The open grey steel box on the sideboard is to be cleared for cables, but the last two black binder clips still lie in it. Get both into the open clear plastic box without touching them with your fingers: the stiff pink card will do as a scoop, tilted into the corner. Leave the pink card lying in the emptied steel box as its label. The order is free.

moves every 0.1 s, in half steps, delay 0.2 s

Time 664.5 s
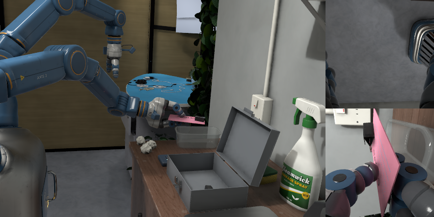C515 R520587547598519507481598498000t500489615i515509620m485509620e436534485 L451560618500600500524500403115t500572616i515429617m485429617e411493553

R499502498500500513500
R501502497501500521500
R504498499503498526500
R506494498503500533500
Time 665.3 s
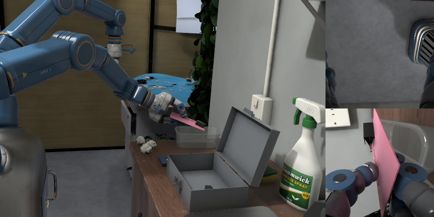C515 R521586546588547508452588500000t500489615i515509620m485509620e443526480 L452560618500600500524500403115t500572616i515429617m485429617e411493553

R508490499504500524500
R508494499503500520500
R508496497501498515500
R502498499501498508500
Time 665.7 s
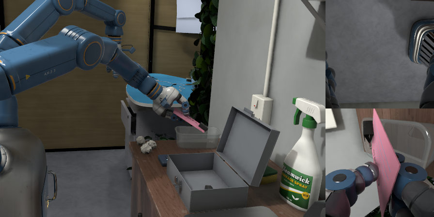C515 R523584546577564509436577503000t500489615i515509620m485509620e449523476 L451560618500600500524500403115t500572616i515429617m485429617e411493553

hold
hold
hold
hold
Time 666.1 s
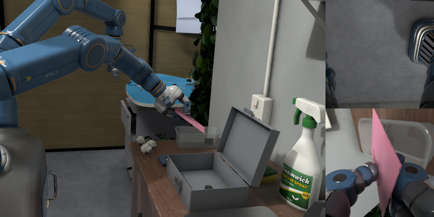C515 R524583546573568510432573502000t500489615i515509620m485509620e451523474 L452560618500600500524500403115t500572616i515429617m485429617e411493553

hold
R487486505501504496500
R475472503500508494500
R468464477499516496500
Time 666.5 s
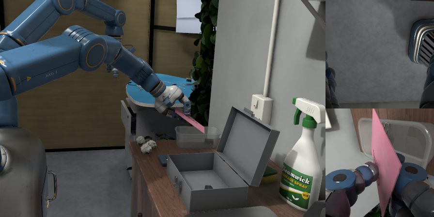C515 R523583546573567510432573503000t500489615i515509620m485509620e451523474 L452560618500600500524500403115t500572616i515429617m485429617e411493553

R471466444500526500500
R486474414501530504500
R502484399502532506500
R516492392502534506500e522452454
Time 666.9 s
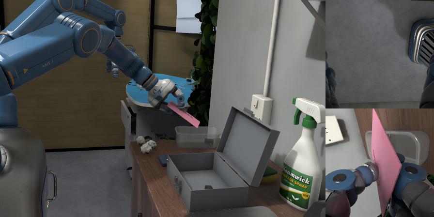C515 R517576539575566500435575512000t500489615i515509620m485509620e447515474 L451560618500600500524500403115t500572616i515429617m485429617e411493553

R521496393503532508500
R528496394503532509500
R527494399503534509500
R521494416505534509500
